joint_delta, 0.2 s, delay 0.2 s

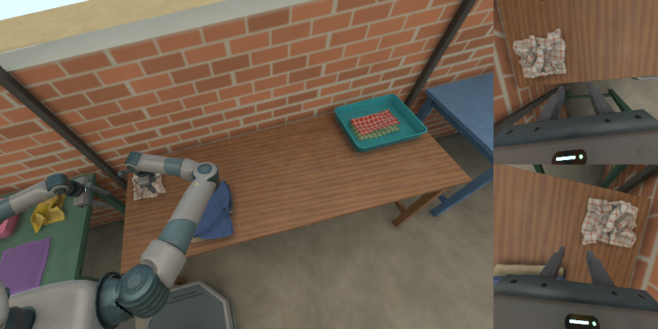R joints 74 31 -81 98 -106 83 -24, 646 -109 177, 11 14 -98, 99 -2 11, 55. L joints 83 37 -91 107 -103 76 -18, 620 128 202, 16 -14 -98, -99 -2 -16, 57. Torso joints 793. Base. Camera -70 -568 1198, 56 -4 -83, -23 -97 -11

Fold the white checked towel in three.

R479422492306517467383500 L477482497397506473414500 B500500500
